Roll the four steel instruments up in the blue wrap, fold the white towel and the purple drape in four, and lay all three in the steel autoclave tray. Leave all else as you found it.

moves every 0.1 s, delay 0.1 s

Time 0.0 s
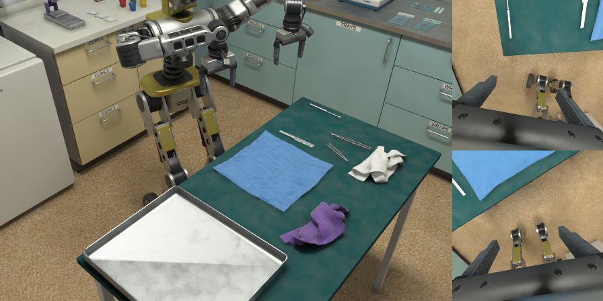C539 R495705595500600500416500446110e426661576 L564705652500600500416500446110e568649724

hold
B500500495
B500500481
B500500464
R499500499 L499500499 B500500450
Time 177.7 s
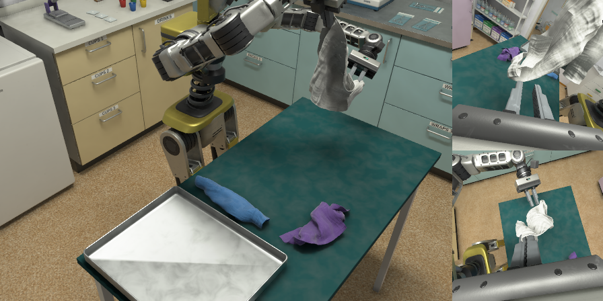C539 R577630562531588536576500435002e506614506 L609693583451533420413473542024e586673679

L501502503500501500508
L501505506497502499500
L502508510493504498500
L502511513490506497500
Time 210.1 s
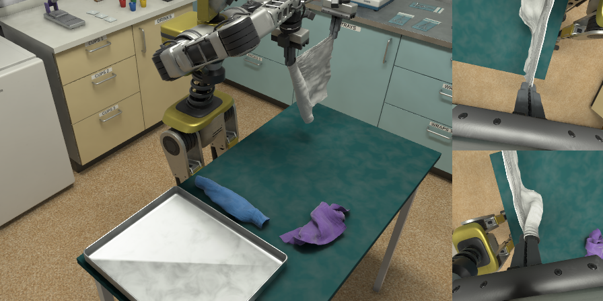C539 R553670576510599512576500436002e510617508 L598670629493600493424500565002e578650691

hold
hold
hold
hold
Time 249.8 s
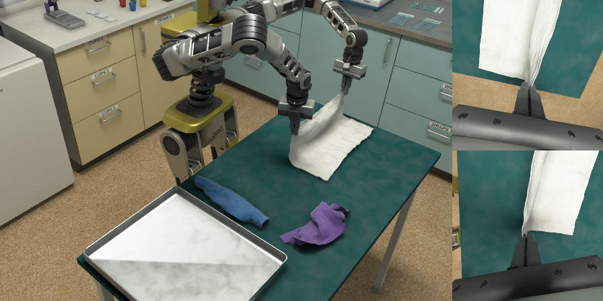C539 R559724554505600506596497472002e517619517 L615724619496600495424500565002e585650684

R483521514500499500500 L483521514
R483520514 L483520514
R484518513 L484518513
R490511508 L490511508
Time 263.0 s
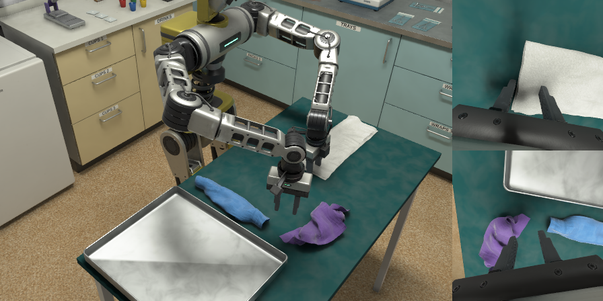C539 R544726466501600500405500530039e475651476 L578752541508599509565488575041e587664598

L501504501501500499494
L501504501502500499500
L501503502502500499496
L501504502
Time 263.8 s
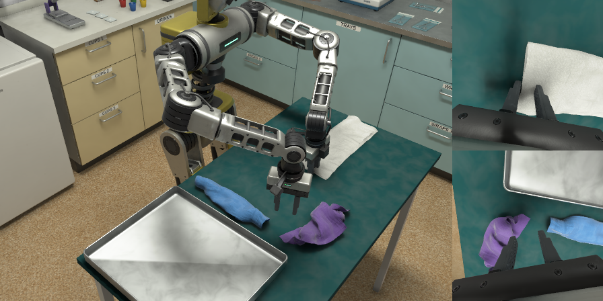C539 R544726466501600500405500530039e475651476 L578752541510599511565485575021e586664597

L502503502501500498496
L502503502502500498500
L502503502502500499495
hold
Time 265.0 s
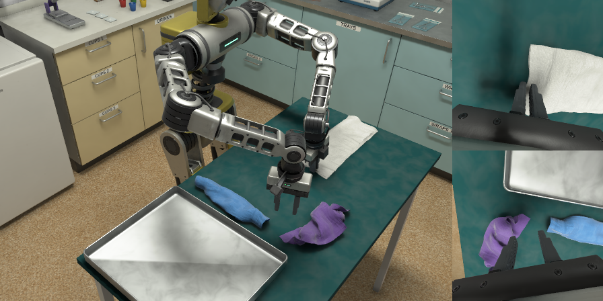C539 R544726466501600500405500530039e475651476 L579752541514598515564479574006e584664595

hold
hold
L500503501
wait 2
L500496501499500501500
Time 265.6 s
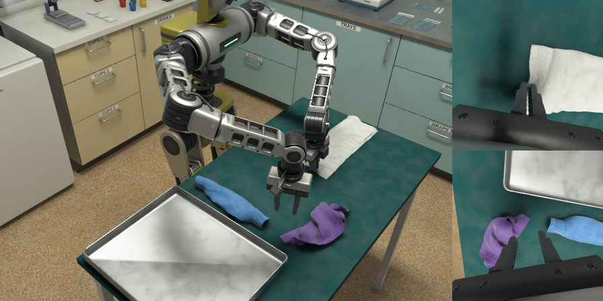C539 R544726466501600500405500530039e475651476 L579752541514598516564478574005e584664595

L501491502498500502500
L502489503498499503500
L502486503498499503497
L503483504497500502500
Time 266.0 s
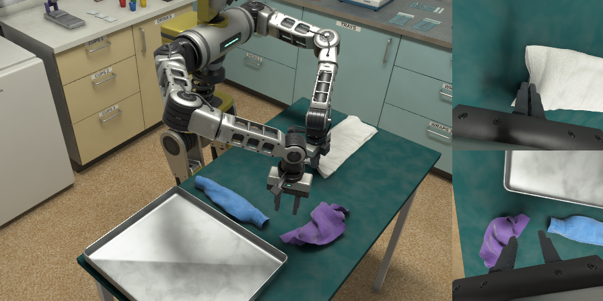C539 R544726466501600501405500530039e475651476 L579748542511598514564482575002e587661598

L505482506496500503500
L506482507496500503504
L506482507497500503500
L506482507497500503500
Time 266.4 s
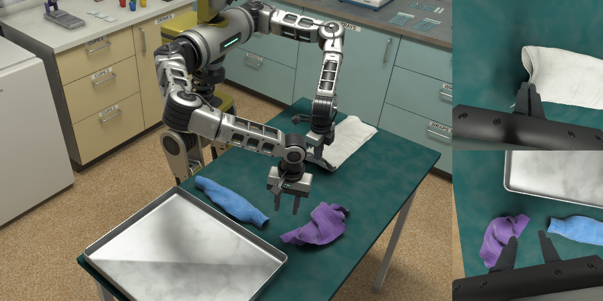C539 R544726466501600501405500530039e475651476 L581740545507599508564489576002e592656606

L506483508497500503500e507488516
L504489505
hold
hold
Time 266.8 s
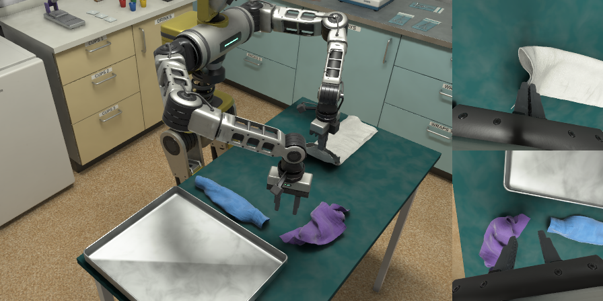C539 R544726466501600500405500530039e475651476 L583734548504600505565494576002e594653611

hold
hold
hold
L506493505499500501500
L511486511498500502500
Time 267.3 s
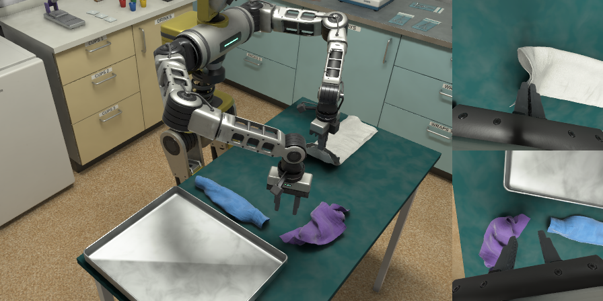C539 R544726466501600501405500530039e475651476 L584734548504600505565494576002e595652612

L512483514497500502500
L511484514497500502500
L512484514497500502500
L512484514498500502500
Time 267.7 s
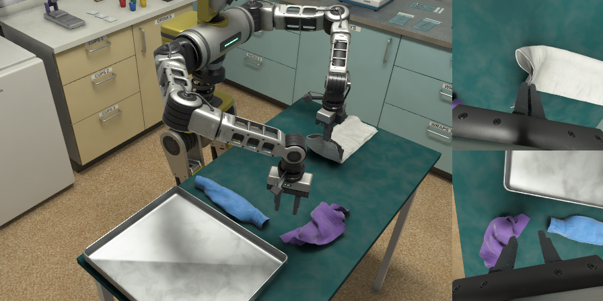C539 R544726466501600501405500530039e475651476 L589726554501600500565499576002e598649623

L512485514498500502500
L512487514498500503500
L513490515497500503500
L514492516496500503500e501496525
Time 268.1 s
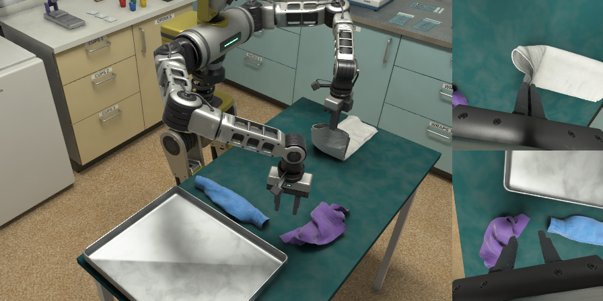C539 R544726466501600501405500530039e475651476 L595720560497600497565504576002e599647633

L514494517496500504500
L515495517496500504500
L515496517496500504500
L515497517496500503500
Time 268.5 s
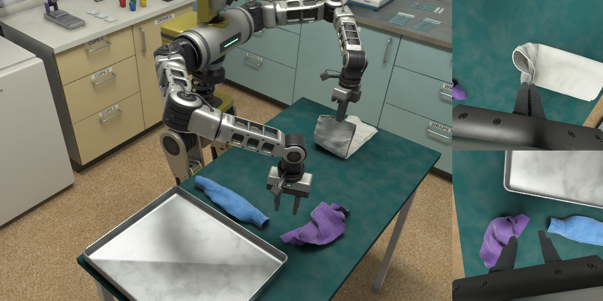C539 R544726466501600501405500530039e475651476 L601717567492599490564513576002e599648644

L515498516495500503500
L515499516495500504500
L515502517496500504500
L514505517496500503500
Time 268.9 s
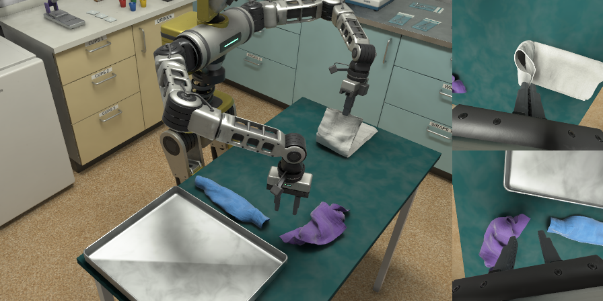C539 R544726466501600501405500530039e475651476 L608716575486598483563522574002e598650654

L514507517496500503500e496504517
L515508517496500503500
L515508516496500504500
L514509516496500504500
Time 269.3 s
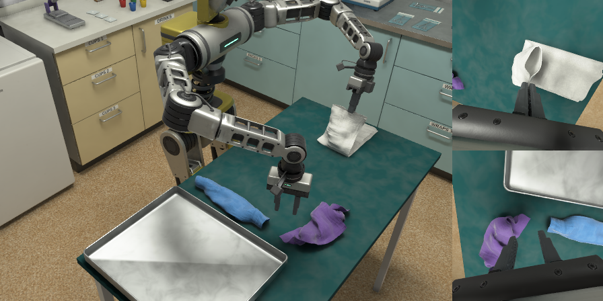C539 R544726466501600501405500530039e475651476 L615720582481596478562529573002e597653660

L514509516495500503500
L514509516495500503500
L513511515496500504500
L511512513496500504500
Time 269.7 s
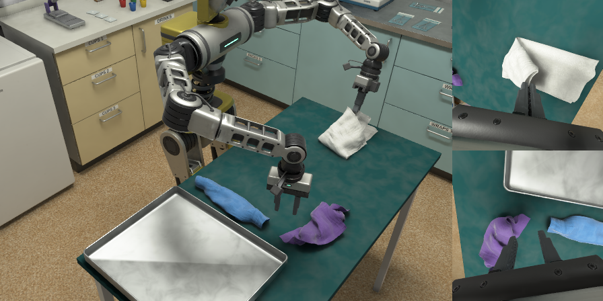C539 R544726466501600501405500530039e475651476 L621724589476593471560538570002e596657664

L507509508497500502500e499512502
L504505504498500501500e497517504
L503504504499500501500e496521504
L503504501499501501500e496527500
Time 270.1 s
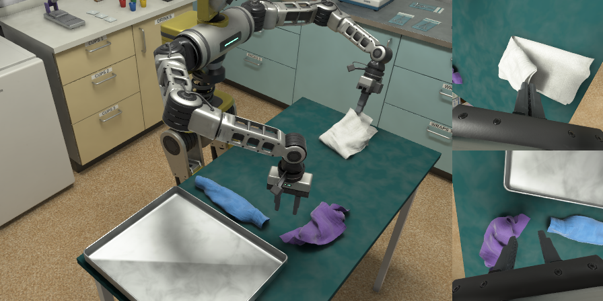C539 R544726466501600501405500530039e475651476 L624727593472590467559543568002e594664665

L502502498498502501500e495533497
L503504502e492537497
L505505507499498501500e489539496
L503503507e489535494
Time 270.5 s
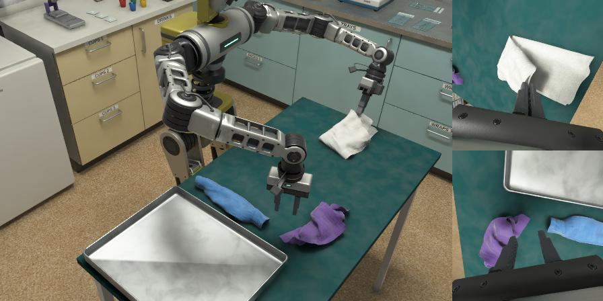C539 R544726466501600501405500530039e475651476 L625729593471589466560545567002e592676665

L501502504e493520496
L501500500500499500500e498506498
hold
hold
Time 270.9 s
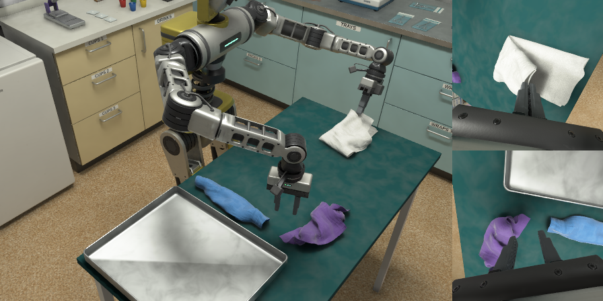C539 R544726466501600501405500530039e475651476 L626730595471589465557546568002e589685663

L500499500
hold
hold
hold
L501501501
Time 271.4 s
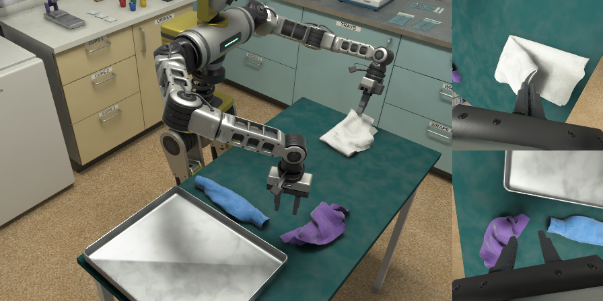C539 R544726466501600501405500530039e475651476 L626730595471589465557546568002e589685663

L503505504501497502500
L505509508502494503500
L507510510502492504500
L508510510502492503500
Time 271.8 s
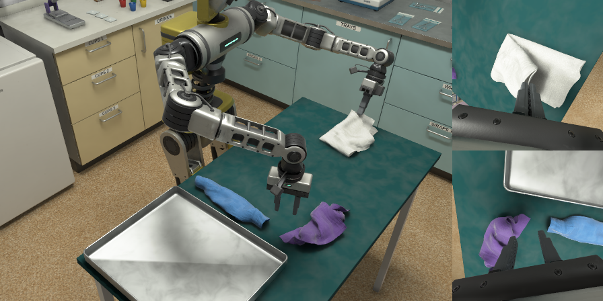C539 R544726466501600501405500530039e475651476 L628733598470589465550546573002e589686663

L507511509502492503500
L506511509502492503500
L506511509502494503500
L506512509501496502500
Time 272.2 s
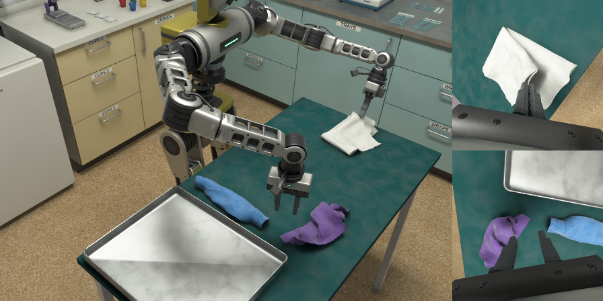C539 R544726466501600501405500530039e475651476 L631738602469588464539546580002e589686663

L506514508501496501500
L506514508502496501500
L506514508502496502500
L506513507501496502500
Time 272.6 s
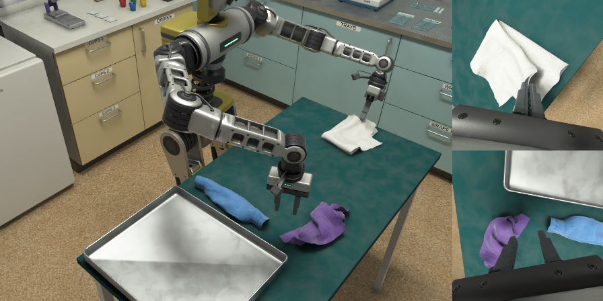C539 R544726466501600501405500530039e475651476 L634744606469588464533545583002e589688661

L503508505
L501502502
hold
hold
hold
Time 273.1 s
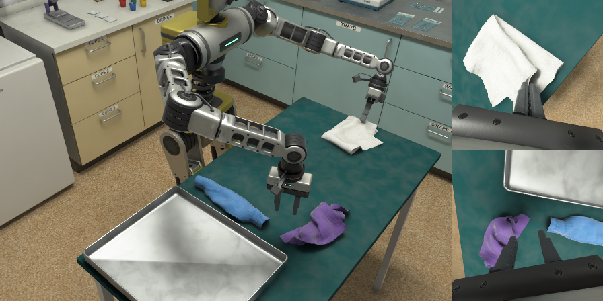C539 R544726466501600501405500530039e475651476 L635746607469588464531545584002e589688661

L500499500500500500510
L500499500500500500515
L501498501
L501498501501499500509
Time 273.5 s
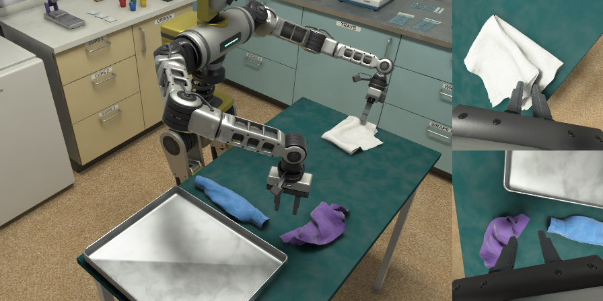C539 R544726466501600501405500530039e475651476 L635745607469588464531545584017e589688661

L501496501
L501494501501499500504
L503489501503495500500
L504485501507490500504
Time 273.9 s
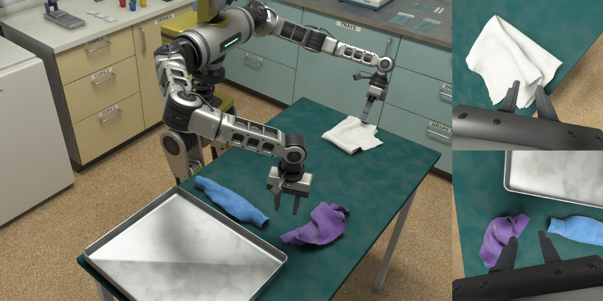C539 R544726466501600501405500530039e475651476 L636742608471589465528543586030e589687662

L504482501509488500500
L504482501508489500500
L503488501505493500500
L501496501
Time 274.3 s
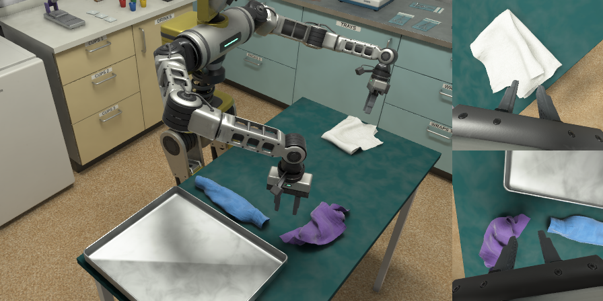C539 R544726466501600501405500530039e475651476 L638735608476593471514533594034e590684663

hold
hold
L501500495503493501500
L503499491506486501500
L503498489506484500500
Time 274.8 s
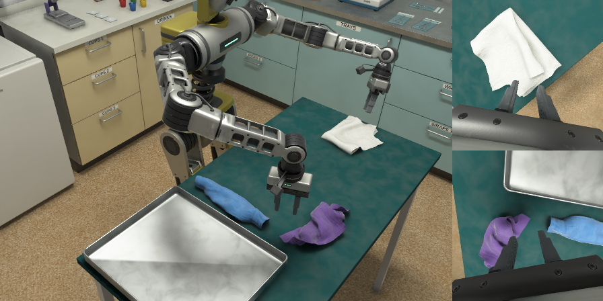C539 R544726466501600500405500530039e475651476 L638735607477593473506529595034e590684661

L503498490506484500500
L504498490507484500500
L504498490507484501500
L503498490506484501500
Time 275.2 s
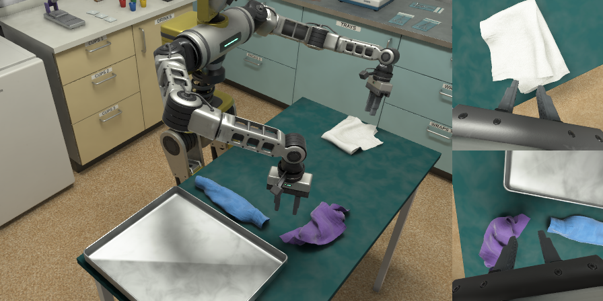C539 R544726466501600500405500530039e475651476 L639734602483596477482520596034e591684658

L503499490506484500500
L503499490507484500500
L503498490507484501500
L503499490506484501500
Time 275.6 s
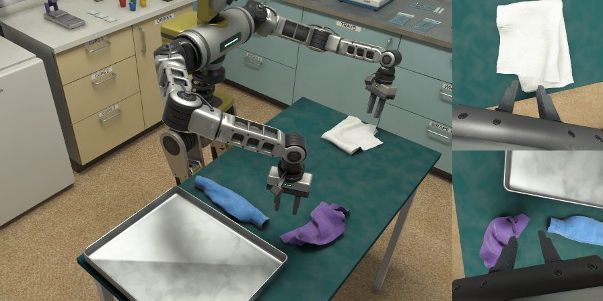C539 R544726466501600500405500530039e475651476 L641734598488598484459510590034e593684653

L503500490506484500500
L502502490505484499500
L502504489504484499500
L502506489503484499500
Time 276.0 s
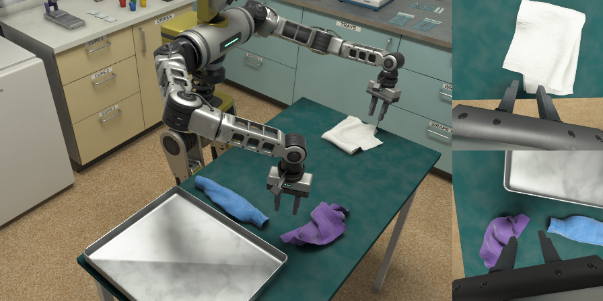C539 R544726466501600500405500530039e475651476 L642734593491599489437503578034e593684647

L501506489503484499500
L501506490503485499500e501500491
L501506489503485499500e501499490
L501507489504484499500
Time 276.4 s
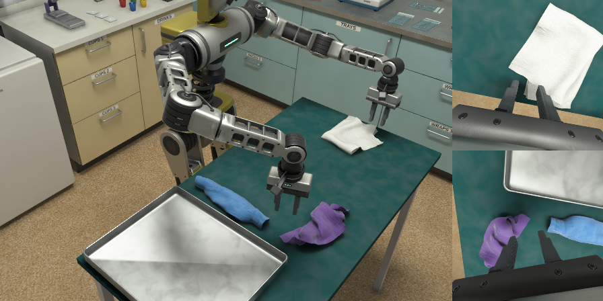C539 R544726466501600500405500530039e475651476 L642737588495600492420501561034e594685643

L501507489504484499500
L502506489503485498500
L501506489503485498500
L501507489503484499500
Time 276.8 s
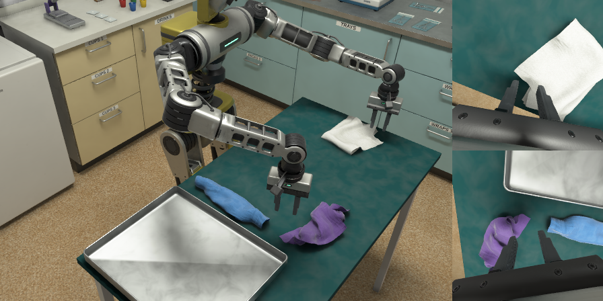C539 R544726466501600500405500530039e475651476 L643740583498600497408500540034e593685636

L501506490503485499500
L500504494502492499500
hold
L500500500500500500500
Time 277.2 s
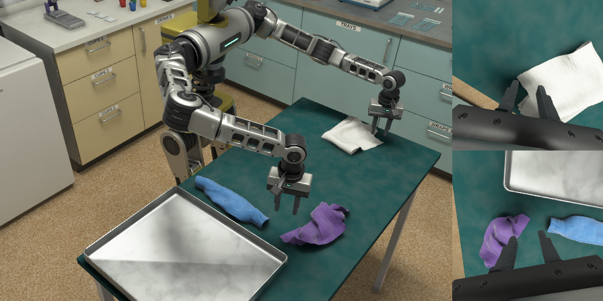C539 R544726466501600501405500530039e475651476 L643742580500600500403500523034e593686632

hold
L500501500
L501506500
L501512500
L501515500
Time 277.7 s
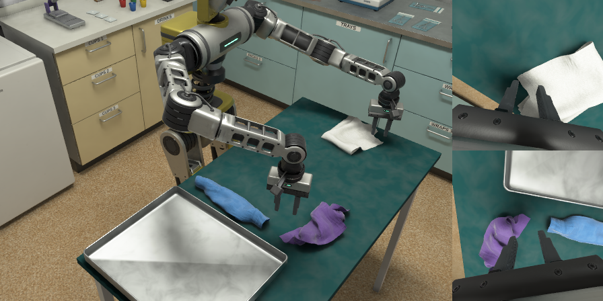C539 R544726466501600501405500530039e475651476 L643744580500600500403500523034e592686631

L501515500
L501515501500499500500
L501514500
L501508499
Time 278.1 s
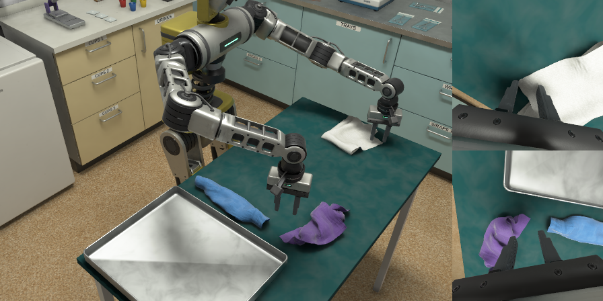C539 R544726466501600500405500530039e475651476 L644750580500600500403500523034e591688629

hold
hold
hold
L500500501
L500502501
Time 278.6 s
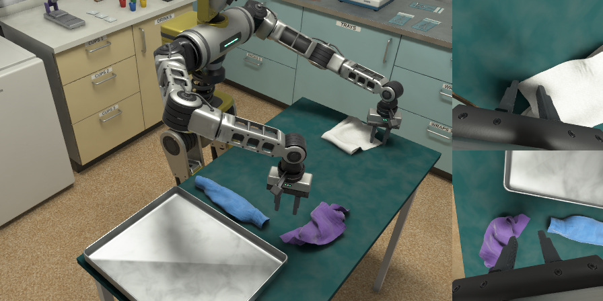C539 R544726466501600501405500530039e475651476 L644752580500600500403500523034e591688629

L500503500
L500503500
L500503500
L500504500
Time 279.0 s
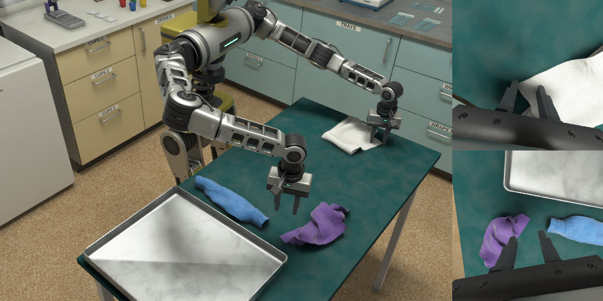C539 R544726466501600500405500530039e475651476 L644752580500600500403500523034e591688628

L500504500500500500495
hold
hold
L500503500
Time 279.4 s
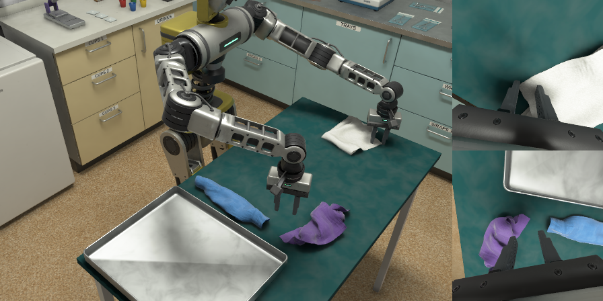C539 R544726466501600500405500530039e475651476 L644752580500600500403500523029e591688628

L500503500500500500496
hold
L500503500500500500495
hold
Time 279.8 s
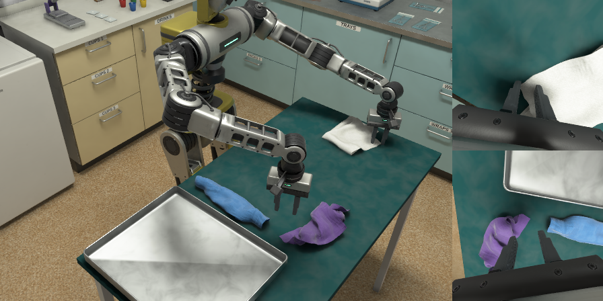C539 R544726466501600501405500530039e475651476 L644752580500600500403499523021e591688628

L500504500500500500496
hold
L500503500500500500495
hold
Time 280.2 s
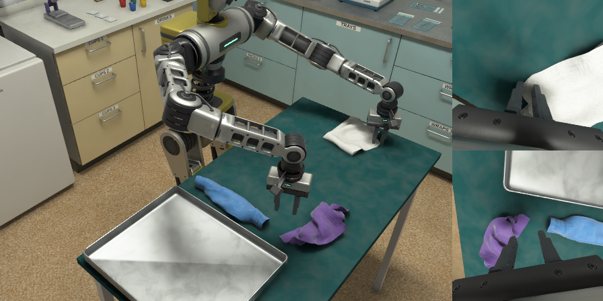C539 R544726466501600500405500530039e475651476 L644752580499600500403499523012e591688628

L500504500500500500497
hold
L499503500500500500497
hold
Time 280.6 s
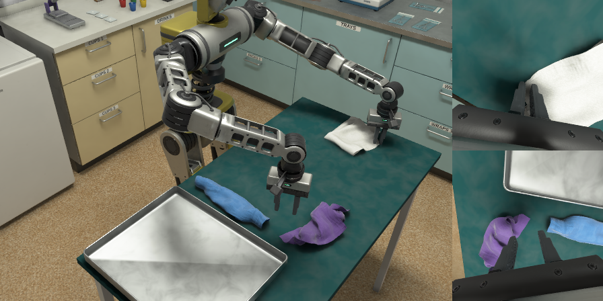C539 R544726466501600500405500530039e475651476 L644752580499600500403499523003e591688628

L500504500500500500506
hold
hold
L500503500
hold
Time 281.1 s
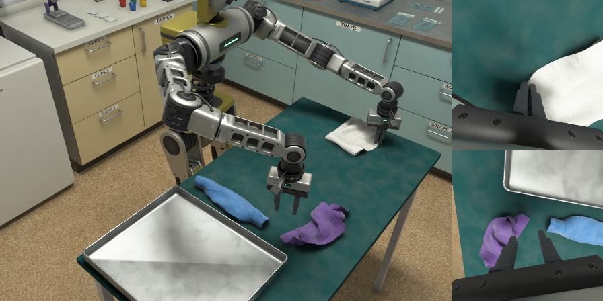C539 R544726466501600500405500530039e475651476 L644752580499600500403499523003e591688628

hold
L499503500500500500497
hold
hold
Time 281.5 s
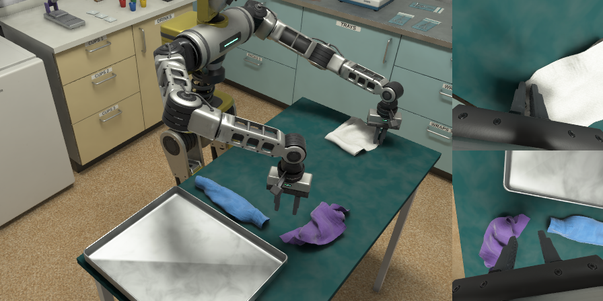C539 R544726466501600501405500530039e475651476 L644752580500600500403500523002e591688628

L500503501500500500504
L500503501500500500497
hold
L500504500
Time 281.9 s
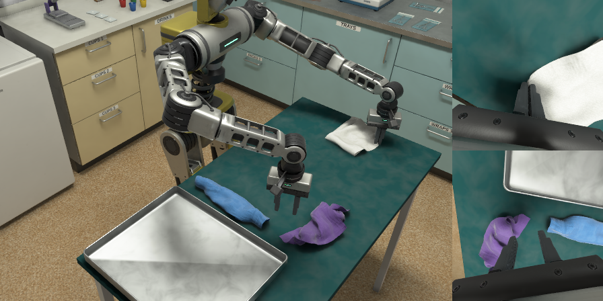C539 R544726466501600501405500530039e475651476 L644752580500600500403500523000e591688628

hold
hold
hold
L500503501
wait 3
L500495500
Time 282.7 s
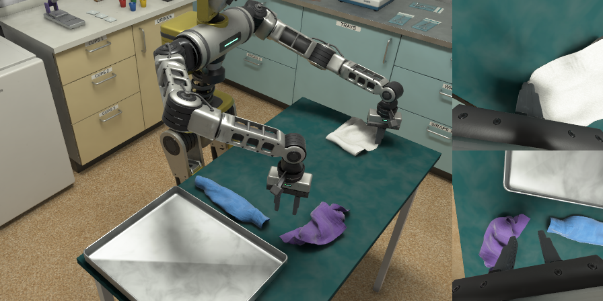C539 R544726466501600501405500530039e475651476 L644752580500600500403500523000e591688628

L500490500500500499517
L500489500
L499492500500500500535
L499493500
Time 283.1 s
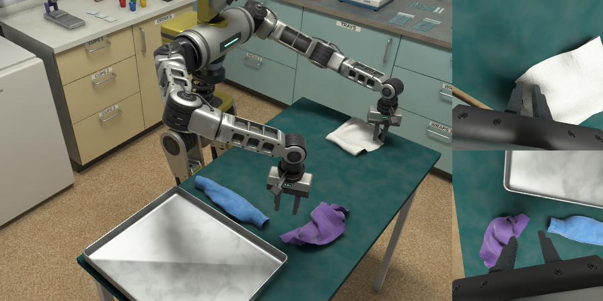C539 R544726466501600501405500530039e475651476 L644749580501600500403500523031e592688630

L499492500500500500517
L499492500
L499493500
L500496500
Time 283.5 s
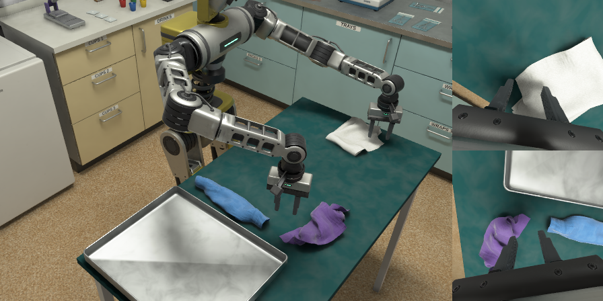C539 R544726466501600501405500530039e475651476 L643745580500600500403500523052e592687631

hold
hold
hold
L500501500500492500500
L500501500500484500500
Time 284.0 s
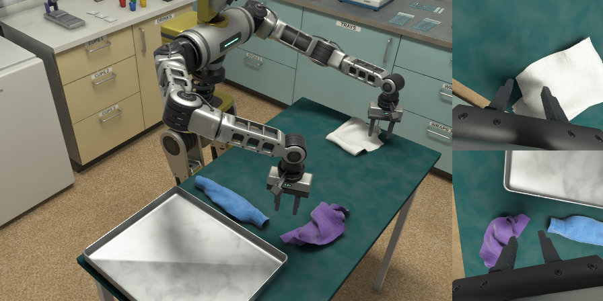C539 R544726466501600501405500530039e475651476 L643745580500600500402500521052e592687631

L501501500500482500500
L501501500500482500500
L501501500500482500500
L501501500500482500500
